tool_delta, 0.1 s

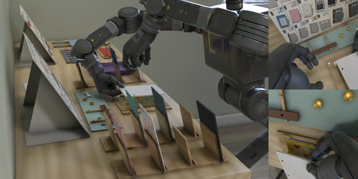R -53 483 1389, 92 12 -37, -16 99 -7, 0, tips 15 39 123, 22 52 126, 6 51 125, -10 43 56, -22 42 51. L 15 346 1232, 18 89 41, 90 -31 29, 34, tips 15 -23 124, 24 -71 125, 7 -71 125, -10 -40 66, -21 -39 59. Base. Camera 531, 0 33 94, 100 0 0

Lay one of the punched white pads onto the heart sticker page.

R500500500501500501501t505536480i497481490m498483489r500499501l500500500 L500500500500500500501t500501500i500500500m500500500l499500499 B500500500
